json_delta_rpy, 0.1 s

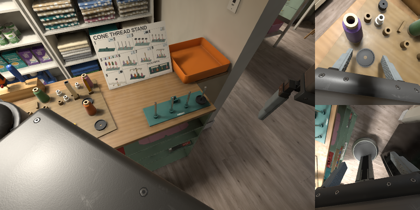R 362 -136 1269, 0 0 -100, 0 -100 0, 110. L 78 727 926, 8 49 -87, 99 -16 0, 72. Base. Head 29 54. Camera 114 36 1523, 51 29 -81, 49 -87 0

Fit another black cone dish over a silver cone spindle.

{"left": {"position": {"x": -0.1, "y": 0.3, "z": -4.0}}}
